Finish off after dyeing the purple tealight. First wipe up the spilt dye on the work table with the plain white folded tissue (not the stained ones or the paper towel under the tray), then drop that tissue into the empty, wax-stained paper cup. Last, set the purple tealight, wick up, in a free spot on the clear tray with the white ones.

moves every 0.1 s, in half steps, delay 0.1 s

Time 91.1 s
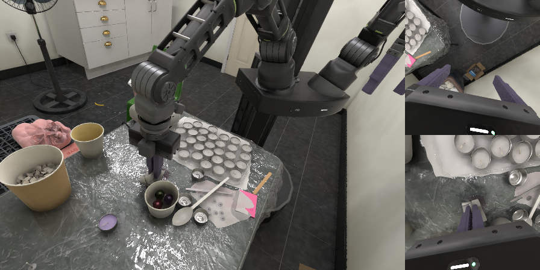C540 R488610341500600500594500465004e533500399 L632543376500600500597500525110e672467450

R537498505
R528498518
R518498524
R502498529
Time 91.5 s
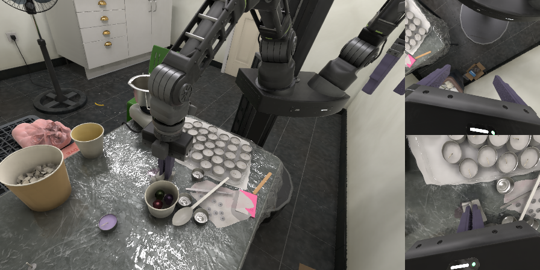C540 R494610342500600500594500465004e535496400 L632543376500600500597500525110e672467450

R489498531
R476498525
R469498518
R464498507
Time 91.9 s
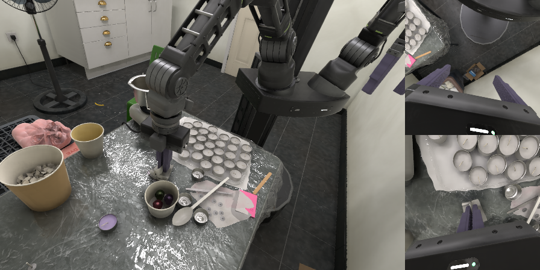C540 R491610347500600500594500465004e534494403 L632543376500600500597500525110e672467450

R466498495
R479500485
R490498478
R504498473
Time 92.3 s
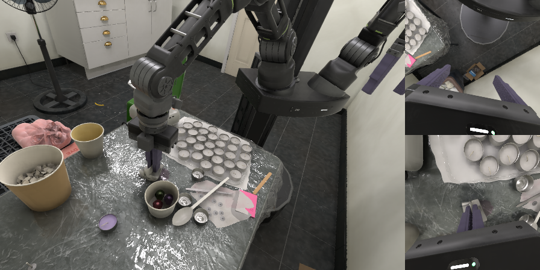C540 R485610345500600500594500465004e532498401 L632543376500600500597500525110e672467450

R517498475
R529498479
R536498489
R536498501
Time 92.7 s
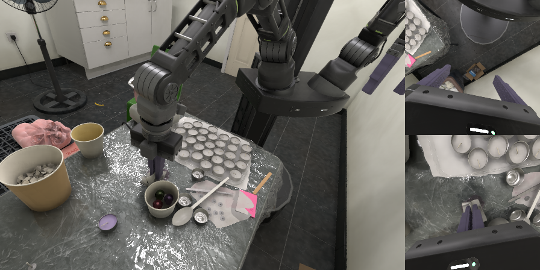C540 R489610340500600500594500465004e533500399 L632543376500600500597500525110e672467450

R534498512
R521498522
R509498530
R493498530
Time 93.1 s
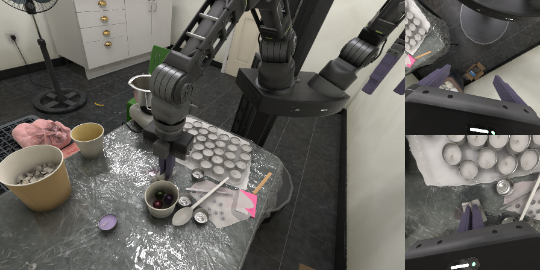C540 R495610343500600500594500465004e536496400 L632543376500600500597500525110e672467450

R481498529
R471498521
R465498513
R467498500
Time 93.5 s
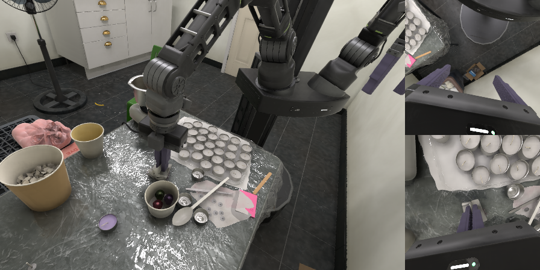C540 R490610348500600500594500465004e534495403 L632543376500600500597500525110e672467450

R474498488
R486500478
R498498475
R513498475
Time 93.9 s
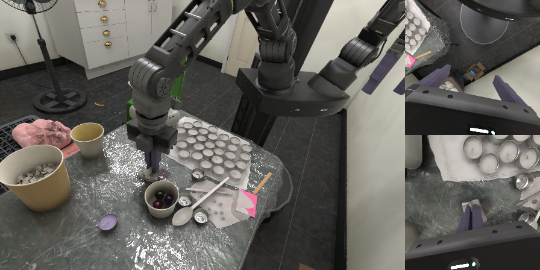C540 R485611344500600500594500465004e532499401 L632543376500600500597500525110e672467450

R525498477
R534498486
R537498495
R534498509
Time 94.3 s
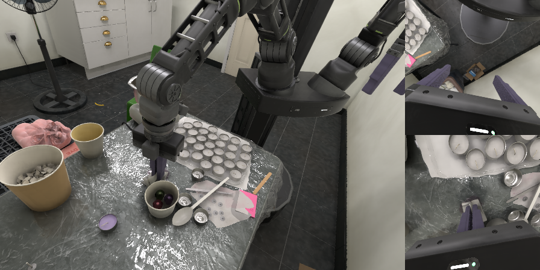C540 R490610340500600500594500465004e534500399 L632543376500600500597500525110e672467450

R526498519
R513498525
R499498529
R486498530
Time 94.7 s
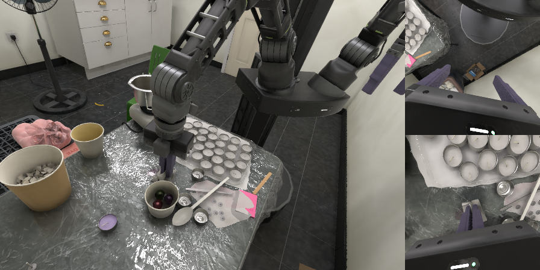C540 R494610343500600500594500465004e536495401 L632543376500600500597500525110e672467450

R473498524
R466498514
R465498505
R472498494
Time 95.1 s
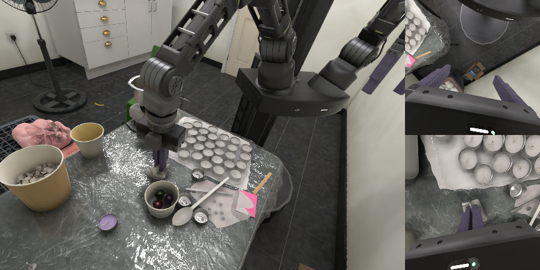C540 R488610348500600500594500465004e534495403 L632543376500600500597500525110e672467450

R480498487
R491498489
hold
hold
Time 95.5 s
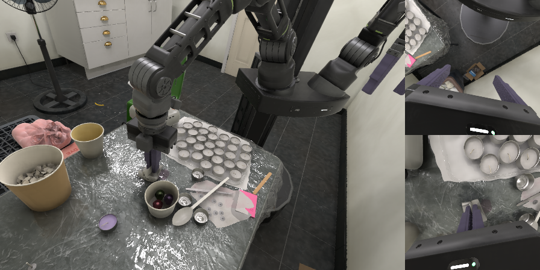C540 R485611346500600500594500465004e532499401 L632543376500600500597500525110e672467450

R504498488
R509498477
R521498477
R531498482
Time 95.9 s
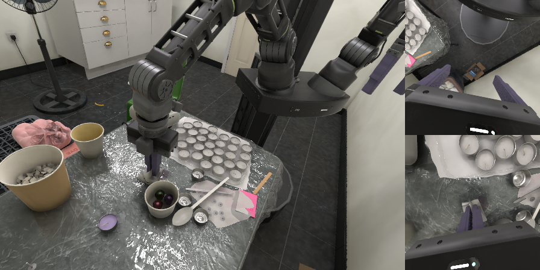C540 R486610342500600500594500465004e532500399 L632543376500600500597500525110e672467450

R535498492
R535498503
R527498513
R518498521
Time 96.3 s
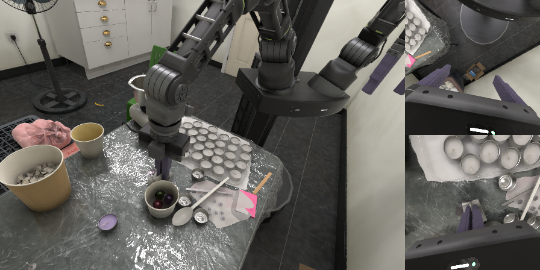C540 R493610341500600500594500465004e535498399 L632543376500600500597500525110e672467450

R504498528
R491498530
R478498526
R471498518
